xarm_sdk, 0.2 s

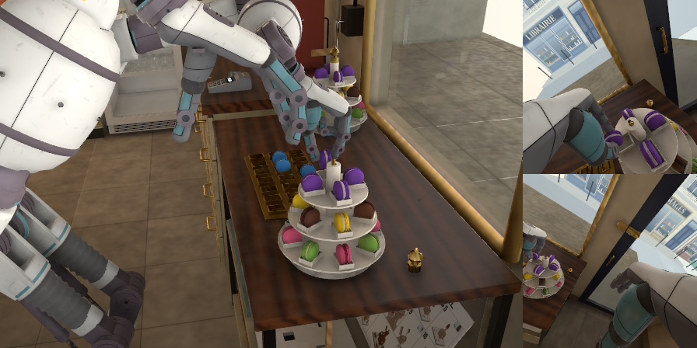R 504 -549 1301, -1 0 -100, 100 1 -1, 119, tips 21 -14 152, 30 130 154, 6 130 155. L 672 -188 1085, -1 0 -100, -98 -18 1, 9, tips 21 -36 153, 24 -76 155, 9 -55 81. Base. Camera 532 -1166 1563, 0 88 -47, 100 -2 -4
right.set_servo_cartesian([503.5, -548.9, 1301.1, -179.4, -0.1, 90.5])
right.set_gripper_position(850)
right.move_thumb(21.3, -13.6, 151.9)
right.move_index(29.9, 129.6, 153.6)
right.move_middle(5.8, 130.3, 154.5)
left.set_servo_cartesian([671.9, -188.1, 1084.6, 179.7, -0.1, -79.4])
left.set_gripper_position(62)
left.move_thumb(21.3, -36.3, 153.3)
left.move_index(23.6, -76.0, 155.0)
left.move_middle(9.1, -54.9, 80.6)
base.move(0.0, 0.0, 0.0)

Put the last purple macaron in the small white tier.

right.set_servo_cartesian([503.4, -547.5, 1302.4, -179.6, -0.1, 90.5])
right.move_thumb(21.2, -13.5, 151.9)
right.move_index(30.0, 129.5, 153.6)
right.move_middle(5.7, 130.2, 154.5)
left.set_servo_cartesian([672.1, -192.1, 1084.6, 180.2, 0.0, -78.2])
left.set_gripper_position(0)
left.move_thumb(22.2, -42.1, 152.3)
left.move_index(24.4, -69.3, 153.1)
left.move_middle(9.1, -54.9, 80.4)
base.move(0.1, 0.1, 0.0)
